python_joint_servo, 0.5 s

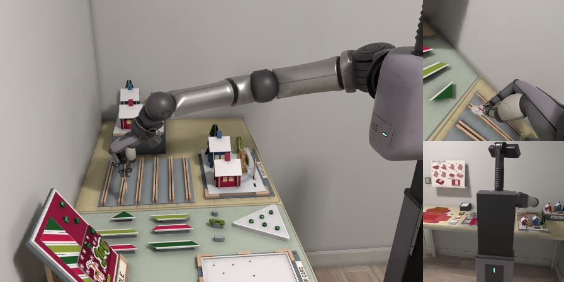R joints 69 33 112 62 -133 -61 40, 686 -190 88, 0 0 -100, 99 -15 0, 0, tips 12 32 105, 14 42 105, 5 37 56, -8 35 50. Torso joints 785. Base. Camera 598 745 614, -13 -89 -43, -99 14 1
arm.servo_j([1.211, 0.568, 1.950, 1.076, -2.323, -1.057, 0.704])
arm.gripper.move(0.000)
arm.move_thumb(0.012, 0.032, 0.105)
arm.move_index(0.014, 0.042, 0.105)
arm.move_middle(0.005, 0.037, 0.056)
arm.move_ring(-0.008, 0.035, 0.050)
torso.move(0.785)
base.move(0.000, 0.000, 0.000)

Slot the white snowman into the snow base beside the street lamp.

arm.servo_j([1.211, 0.564, 1.950, 1.065, -2.321, -1.053, 0.698])
arm.move_thumb(0.014, 0.042, 0.102)
arm.move_index(0.015, 0.037, 0.104)
arm.move_ring(-0.008, 0.036, 0.050)
base.move(-0.096, 0.048, 0.000)
